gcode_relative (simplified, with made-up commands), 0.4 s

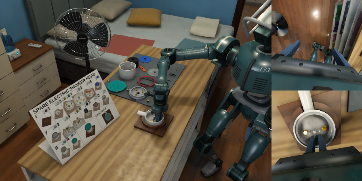R 520 -222 838, 0 0 -100, -90 -43 0, 12. L 433 277 1037, 1 0 -100, 22 -98 0, 110. Base. Camera 1212 490 1802, -47 -63 -61, -80 60 0

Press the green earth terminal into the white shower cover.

T1 G91 G1 X0.0 Y0.1 Z-1.2 A0.0 B0.0 C0.0 S0.3
